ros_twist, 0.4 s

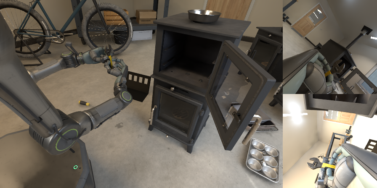R 582 1 579, 0 90 44, 100 0 0, 6, tips 21 38 128, 22 70 130, 7 53 75, -12 51 67, -26 50 60. L 581 -13 599, 0 -100 0, -98 0 -18, 4, tips 21 -38 128, 22 -68 130, 8 -52 75, -12 -49 68, -26 -49 61. Camera 55 -580 921, 66 46 -59, 59 -81 3

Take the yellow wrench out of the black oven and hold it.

right_twist: {linear: {x: 0.000, y: 0.000, z: 0.000}, angular: {x: 0.00, y: 0.00, z: 0.00}}
right_gripper: {position: 0.010}
right_thumb: {thumb_x: -0.001, thumb_y: -0.009, thumb_z: 0.000}
right_index: {index_x: -0.003, index_y: 0.011, index_z: 0.000}
right_middle: {middle_x: 0.000, middle_y: 0.000, middle_z: 0.000}
right_ring: {ring_x: 0.000, ring_y: 0.000, ring_z: 0.000}
right_little: {little_x: 0.000, little_y: 0.000, little_z: 0.000}
left_twist: {linear: {x: 0.000, y: 0.000, z: 0.000}, angular: {x: 0.00, y: 0.00, z: 0.00}}
left_gripper: {position: 0.000}
left_thumb: {thumb_x: 0.000, thumb_y: 0.000, thumb_z: 0.000}
left_index: {index_x: 0.000, index_y: 0.000, index_z: 0.000}
left_middle: {middle_x: 0.000, middle_y: 0.000, middle_z: 0.000}
left_ring: {ring_x: 0.001, ring_y: -0.004, ring_z: -0.002}
left_little: {little_x: 0.000, little_y: 0.000, little_z: 0.000}
